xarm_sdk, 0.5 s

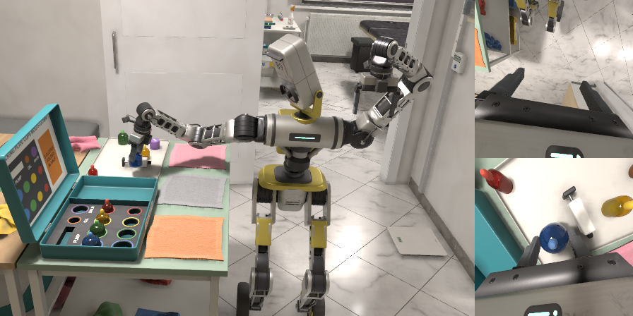R -16 -669 90, -6 -25 -97, -97 25 0, 55. L 287 184 441, 0 0 -100, 0 100 0, 110. Base. Camera 1758 -276 955, -90 1 -43, -1 100 5
right.set_servo_cartesian([-16.4, -669.3, 89.7, -180.0, -15.1, -104.4])
right.set_gripper_position(422)
left.set_servo_cartesian([287.4, 184.2, 441.2, -179.9, 0.0, 180.0])
left.set_gripper_position(850)
base.move(0.0, 0.0, 0.0)

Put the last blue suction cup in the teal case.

right.set_servo_cartesian([33.5, -659.7, 133.4, -180.2, -15.0, -94.2])
right.set_gripper_position(401)
left.set_servo_cartesian([287.5, 184.2, 440.9, -179.9, 0.0, 180.0])
